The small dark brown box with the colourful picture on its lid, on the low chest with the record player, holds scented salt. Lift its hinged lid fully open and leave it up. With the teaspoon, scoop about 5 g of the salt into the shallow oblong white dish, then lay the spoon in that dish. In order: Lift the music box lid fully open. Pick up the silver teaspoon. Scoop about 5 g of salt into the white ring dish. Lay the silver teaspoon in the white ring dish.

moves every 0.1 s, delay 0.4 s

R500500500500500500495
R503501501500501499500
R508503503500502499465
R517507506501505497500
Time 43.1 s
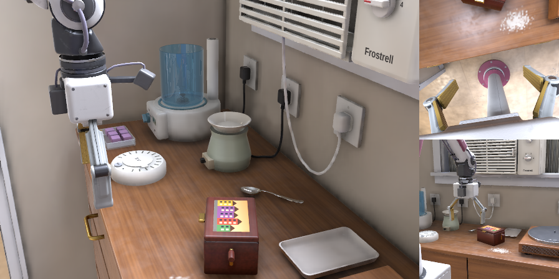C523 R456591418500600500535500406144

R528511510501509495460
R538515513501512493460
R544517515501514492460
R547518516501515492460
R548519516502515492460
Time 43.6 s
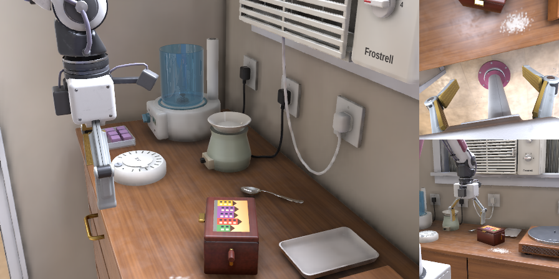C523 R458591419501600500533500405134

R547518516502515491500
R545518515502514491500
R537515513501512492500
R528511510501508494500
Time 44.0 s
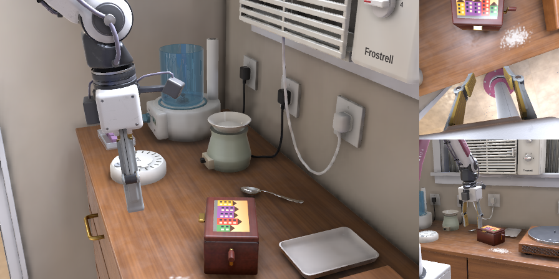C523 R471597423509600500518499402055

R517506506500505496500
hold
R503501501500501499500
hold
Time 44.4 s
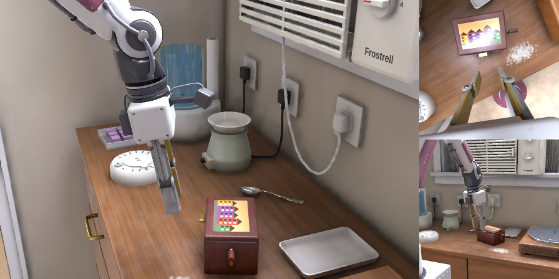C523 R486603428518598500502500400041

hold
R502503500500500500497
R504507500500500500493
R507513501
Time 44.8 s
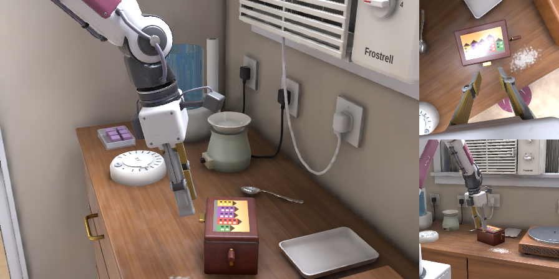C523 R490604430521598499497500400041

R508517501
R507517500
R506514500
hold
R502504500
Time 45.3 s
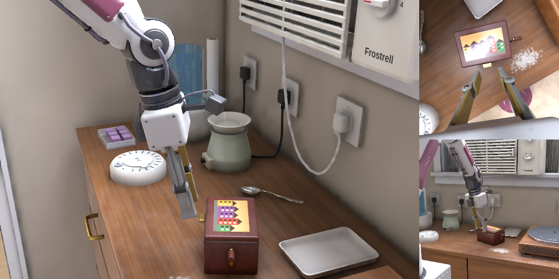C523 R491606430521598499497500400041

hold
R500500500500500500483
hold
hold
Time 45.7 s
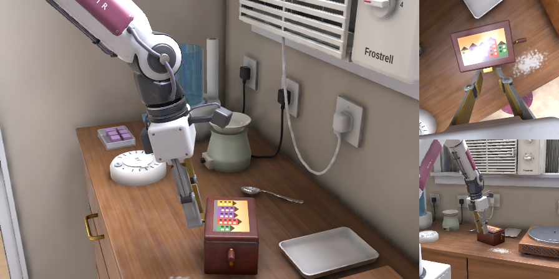C523 R493611430521598499497500400033

R500500500
hold
hold
R500499500
R501490500
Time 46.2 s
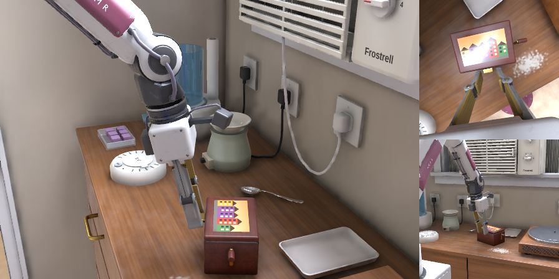C523 R493611430521598499497500400024

R504480500500500499490
R509468500500500498500
R514463499500500497500
R521462499500500497500
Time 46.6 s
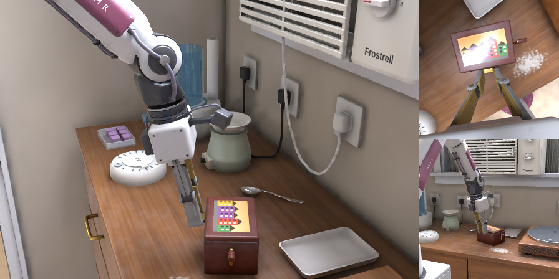C523 R493611430521598499497500400023

R526463499500500497500
R532468499500500497500
R536473499500500497500
R539479499500500496500
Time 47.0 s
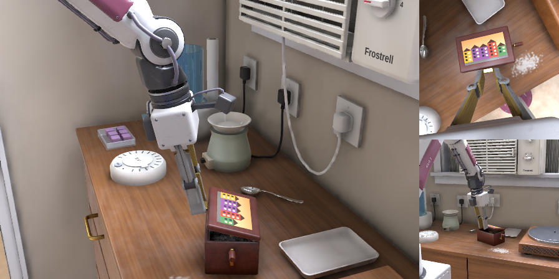C523 R495603430521598499497500400024

R541485499
R540492499500500497500
R538497499500500497500
R531501499
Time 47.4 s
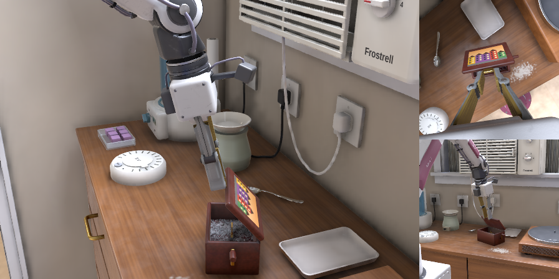C523 R504592430523597499497500400024

R524503499500500498512
R514503499
hold
hold
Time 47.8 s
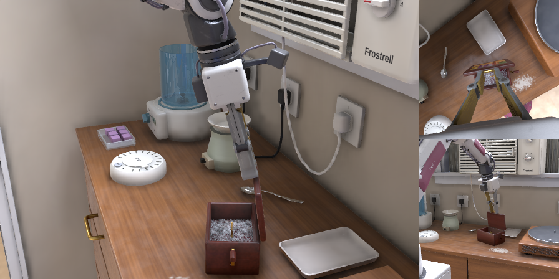C523 R517588429526597499497500400024

hold
hold
hold
hold
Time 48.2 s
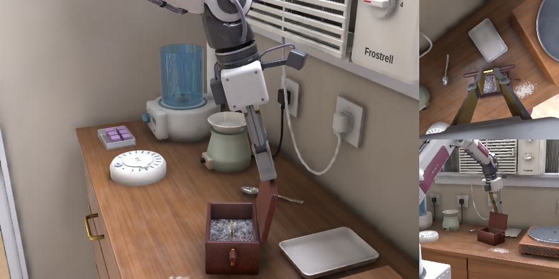C523 R523588429527596499497500400023

R500500500
hold
hold
R493498500500500500497
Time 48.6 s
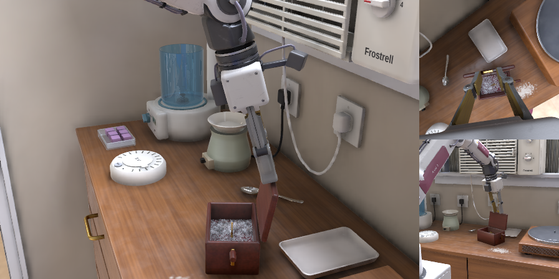C523 R523589429527596499497500400036

R486497500500499500500
R479497500500495499495
R478499498501490499500
R480504496501483499500
R484508494501479499500
R487511494501476499500
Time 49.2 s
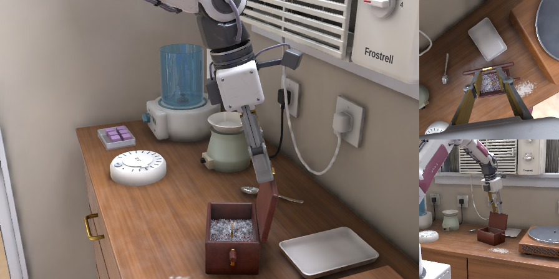C523 R521588429527596499498500400036

R488512493501475499497
R489512493502475499500
R489512493502475499500
R489512493502475499500
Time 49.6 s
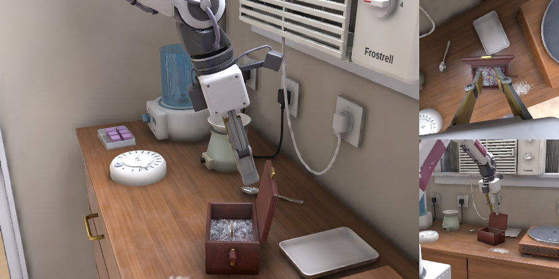C523 R514590427529596506520501402031

R489512494501475499500
R489512493501475499500
R489512494501475499497
R490512493501475499500
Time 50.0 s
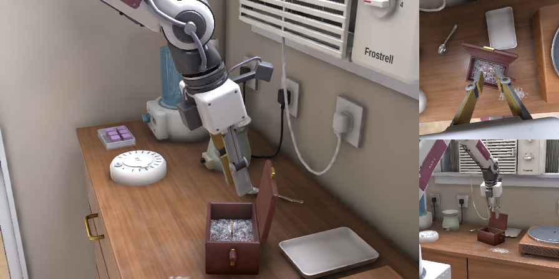C523 R511593426527595515544502410028

R491512494501474499500
R491512493501474499500
R491511493501474499500
R491511493502475498500
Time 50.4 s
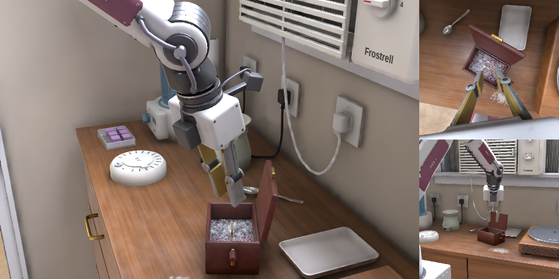C523 R507598423522594524570502428028

R492512493502475498500
R492512493502475499500
R492511493501475499500
R492511493501476499500
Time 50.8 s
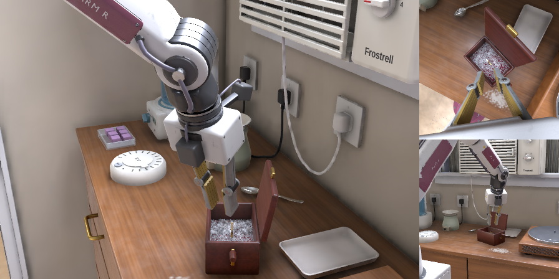C523 R504601421516594530586502449025

R492510494501477499500
R494509494501482499500
R496507496501487499500
R498503498500493499500
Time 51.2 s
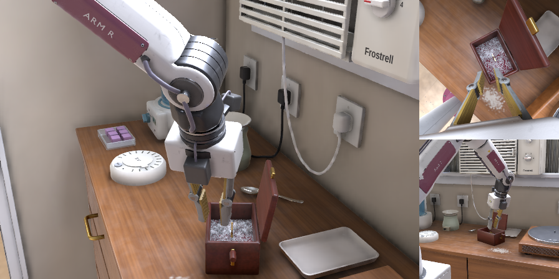C523 R502605419508593535597501475025

hold
R499500500500499500500
hold
hold
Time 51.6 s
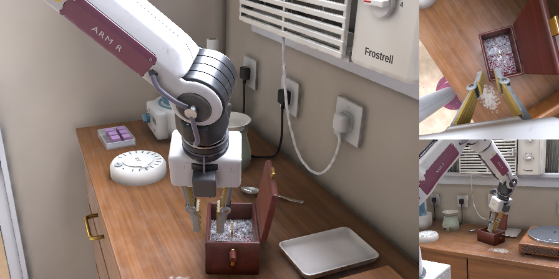C523 R500608417502593538600500495025

hold
R500507502
R500513505
R500521508
R500523510
R500520509
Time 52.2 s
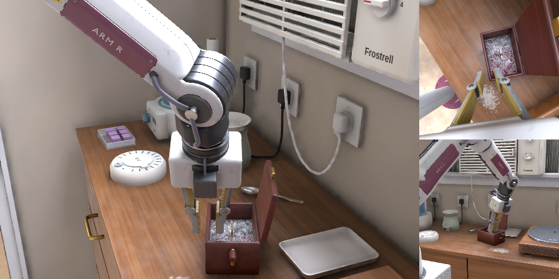C523 R499608417501593538600500497025

R500515507
R501508503
hold
R501501500
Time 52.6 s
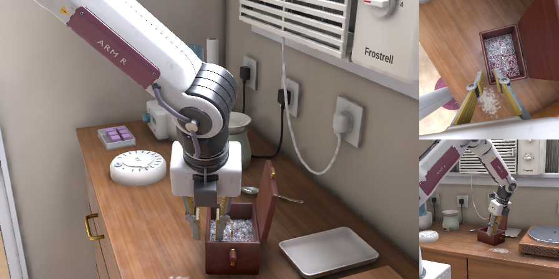C523 R499613419501593538600500497025

R500500500500500500475
hold
hold
R500500500
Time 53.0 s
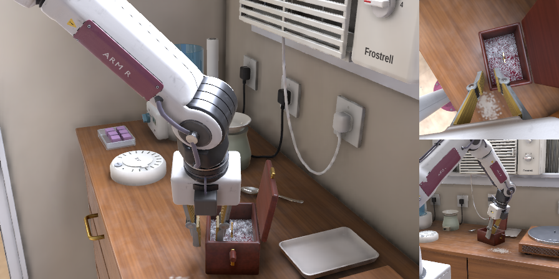C523 R500617421501593538600500497025

hold
hold
R500500500499500500500
R500498501497500499500
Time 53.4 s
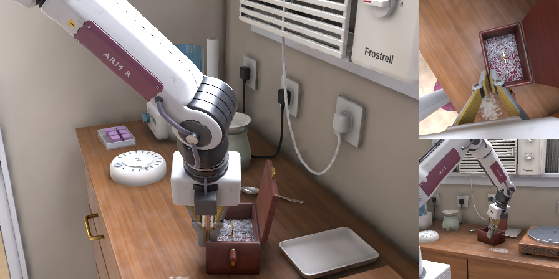C523 R499617421501593538600500497006

R499495503494500497500
R496490506488500494500
R494486509484500491500
R493484512481499489500
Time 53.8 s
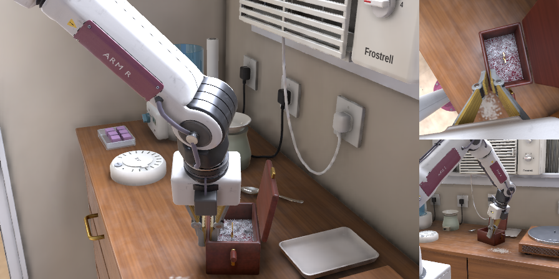C523 R499617421501593538600500497006

R492484513481499488500
R492484514481499488500
R492485515482499487500
R491486516482498487500
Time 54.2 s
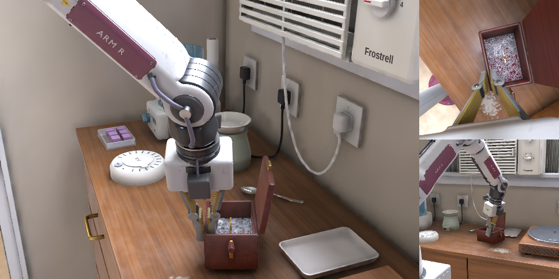C523 R498615422507597525600494497007

R491487517482498487500
R491488518482498488500
R491489518482499488500
R491490518482499488500
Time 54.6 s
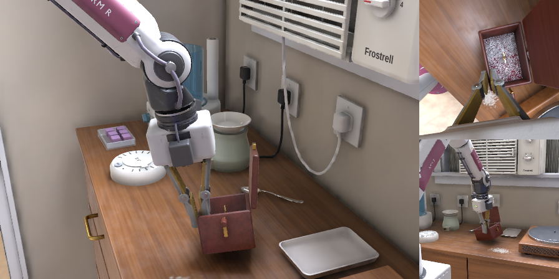C523 R496610427520598502598480500007

R491492518481499487500
R491493519481499487500
R491494518481499488500
R491496517483499489500
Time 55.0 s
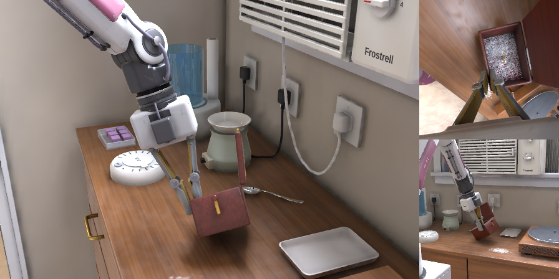C523 R492607432532593481595469506007

R493496515486499490500
R495497510491499493500
hold
R499496502499500497500
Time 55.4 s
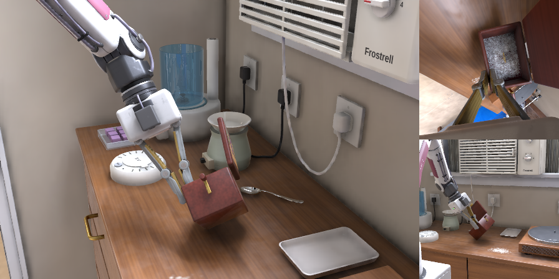C523 R489606438544581462590459515007

hold
hold
hold
hold
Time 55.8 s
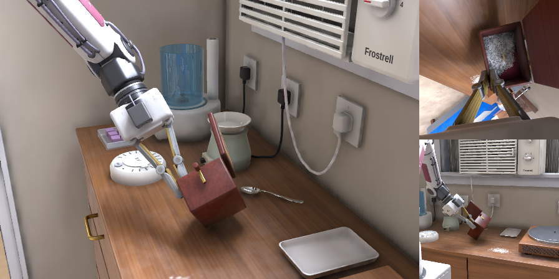C523 R488606441549574454587455520007

hold
hold
hold
hold
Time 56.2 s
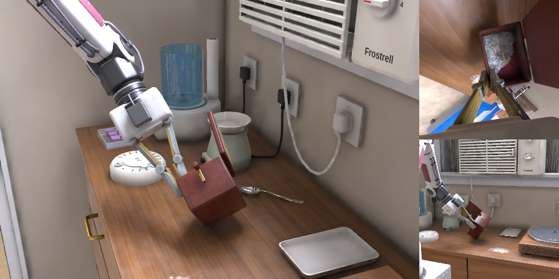C523 R488605441549574454587455520007

hold
hold
hold
hold
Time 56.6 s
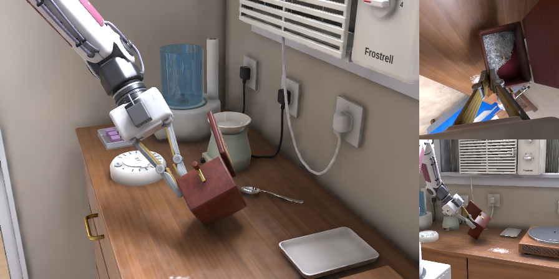C523 R488605441549574454587455520007

hold
hold
R500498500500500499500
R501498498503500500500
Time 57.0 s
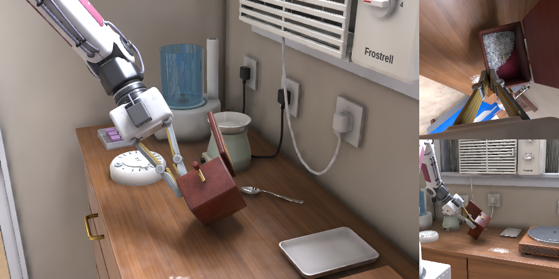C523 R488605441549574454587455520007

R502498496506501502500
R504498493512502505500
R506499492516504507500
R507499491519506508500
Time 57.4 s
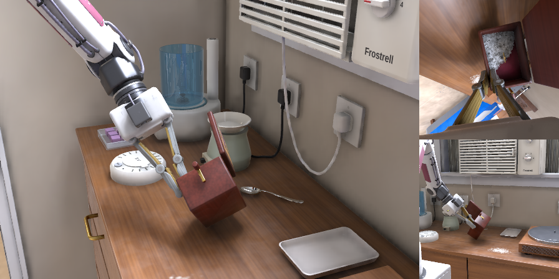C523 R488605441549574454587455520007

R506500492520507508500
R504501493521508508500
R503503494521508507500
R503504494521508507500
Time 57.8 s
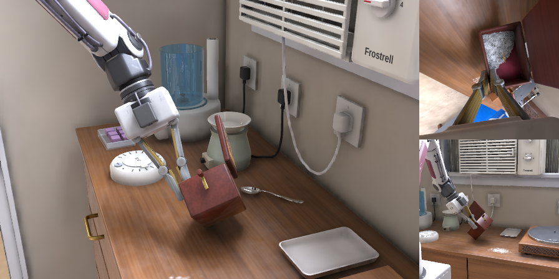C523 R489606438540585465592461511007

R503505494521508506500
R502506494521508506500
R501508493521508506500
R500510492521507506500
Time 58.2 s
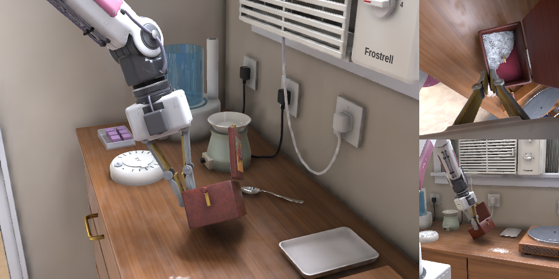C523 R490607436528594481595470496007

R501512491522506506500
R501512491521505505500
R502511491520504504500
R502510491516503503500
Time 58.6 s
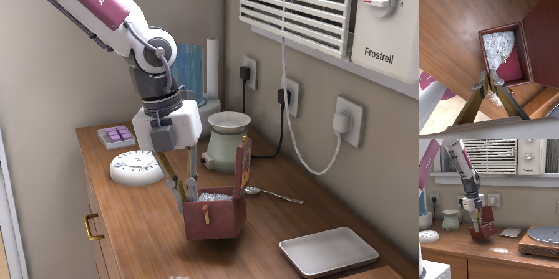C523 R490610434519598503597482482007

R502509492513502502500
R501505495509501501500
R501505497506501501517
R501503499504500500500
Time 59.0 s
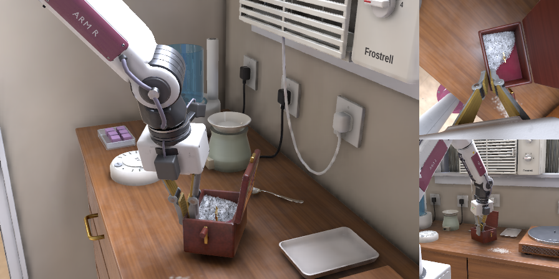C523 R491615432512596525597495475007

hold
hold
hold
hold
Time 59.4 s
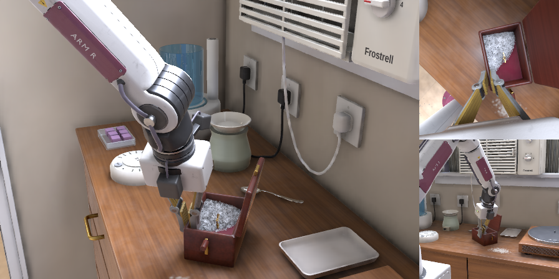C523 R491617430510593535596500473007

hold
hold
R499495499
R499489499
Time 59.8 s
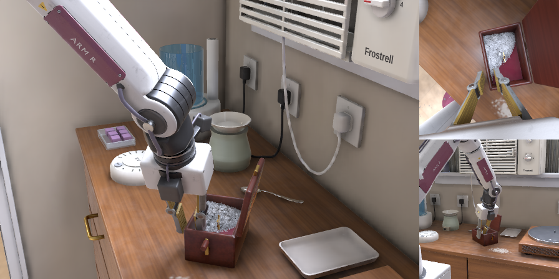C523 R492617430510593536596500473024

R499478498499499500500
R500472500498498499500
R503472508496493497500
R507478517494489495500
R510486526492484494500
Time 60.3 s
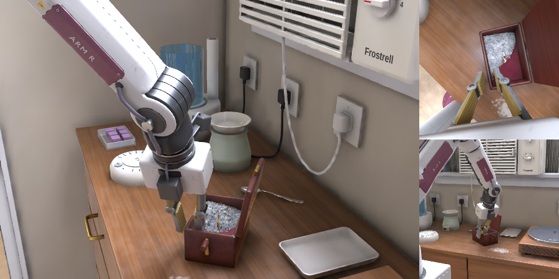C523 R491616429510593536596500473024

R513491531491481493497
R513494533490479492500
R513494534490479492500
R513494534490479491500
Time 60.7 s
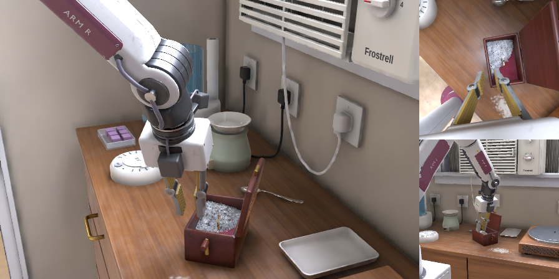C523 R492608431510594534598497479024

R514494534490479491500
R515495533490479491500
R516497532490479492500
R519501529489480492500
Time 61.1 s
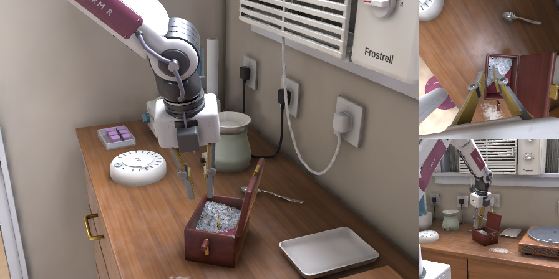C523 R496605442512596526599487503021

R523506527489480492500
R526511523489480491500
R529514522489479491500
R530516520489479491500
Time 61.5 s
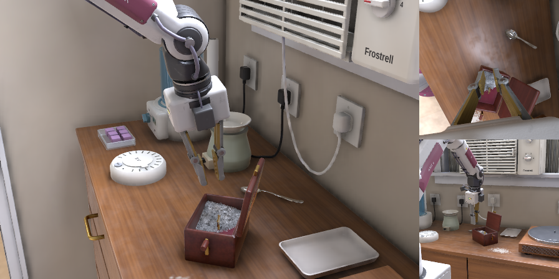C523 R501603453516597518594480528021

R531516520489479492500
R532517519489480492500
R532516520489479492500
R532517520489479491500
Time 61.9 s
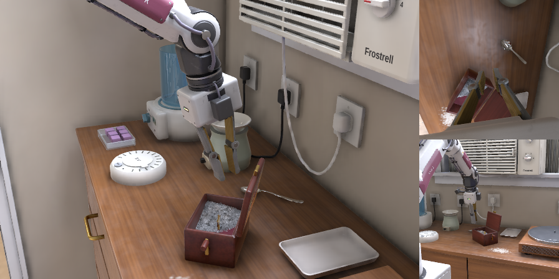C523 R510606462522597508580477555021

R531516520490479491500
R530516520490480491500
R529515518490482492500
R523512514492485493500
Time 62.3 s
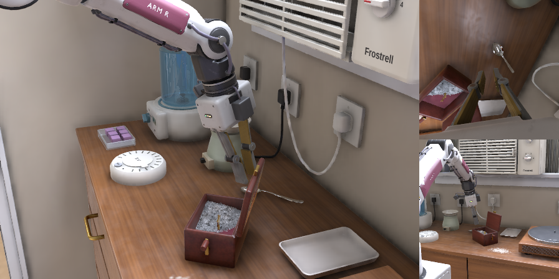C523 R519611468528596503565479573021

R517509510494489495500
R509505506
hold
hold
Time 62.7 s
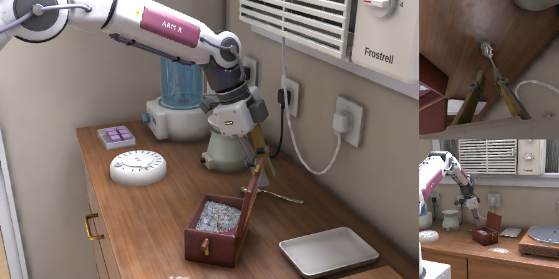C523 R530616474537593499545483588021

hold
hold
R500504500
R499509501
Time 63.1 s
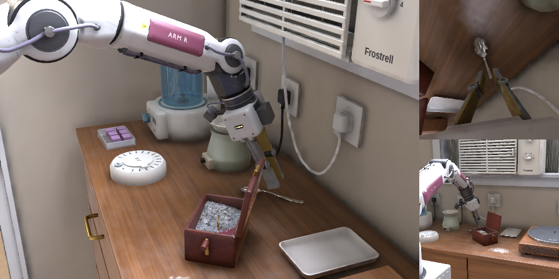C523 R534619477541591498535487593021

R498516501500499500500
R498520501
R498518500
R499513500
R499507500
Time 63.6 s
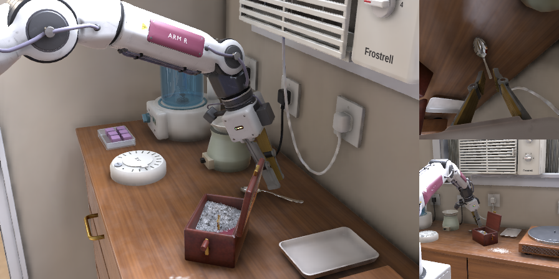C523 R534620477541591498535486593021

hold
hold
R501500500500500500486
hold
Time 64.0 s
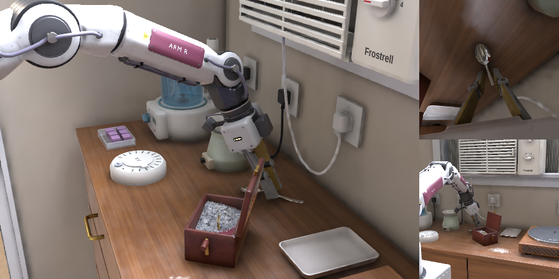C523 R533626477541591498534486593021

hold
hold
hold
hold
